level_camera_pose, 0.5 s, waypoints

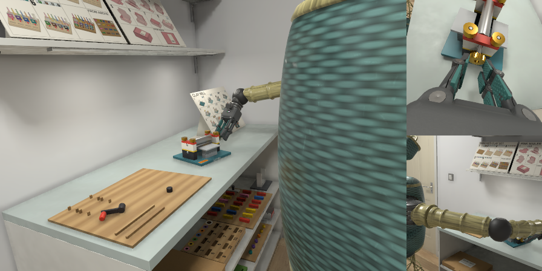R 65 321 1284, -50 71 -50, -70 0 71, 30. Base. Camera 395, -2 24 97, 100 7 0
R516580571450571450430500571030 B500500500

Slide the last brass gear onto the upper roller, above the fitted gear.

R515580571450571450430500571020
